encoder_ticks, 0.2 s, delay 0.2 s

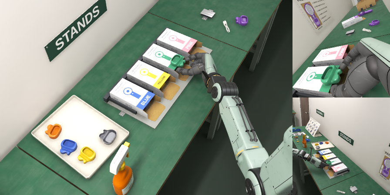R joints 43 0 90 15 -24 54, 573 -361 54, 86 7 -50, 8 -100 0, 28, tips 19 23 149, 20 88 150, 8 52 90, -13 48 80. Torso joints 608. Base. Camera 147 403 1008, 38 -46 -80, -80 -60 -3
2536,2043,3076,2220,1773,2664,28,19,23,149,20,88,150,8,52,90,-13,48,80,608,0,0,2048

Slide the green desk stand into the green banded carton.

2536,2044,3076,2219,1772,2664,17,19,31,149,20,80,150,8,52,90,-13,48,80,608,0,0,2048
